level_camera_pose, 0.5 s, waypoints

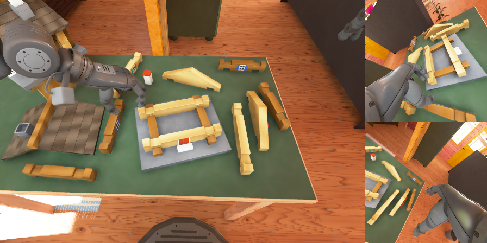R 268 162 220, 0 100 0, 2 0 100, 96, tips 15 -12 123, 24 105 124, 6 106 125, -10 40 67, -22 39 60. L -147 373 297, 0 100 0, -87 0 -49, 48, tips 15 -15 124, 24 -79 125, 6 -79 126, -10 -40 66, -22 -39 59. Base. Camera 458, 0 83 55, 100 0 0
R567540305500600500502500600096t500500500i500500500m500500500r500500500l500500500 L463593324500600500413500451048t500500500i500500500m500500500r500500500l500500500 B500500500

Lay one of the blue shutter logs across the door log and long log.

R567541305i499500500r500500499 L451598320500600500400500500048t500501500
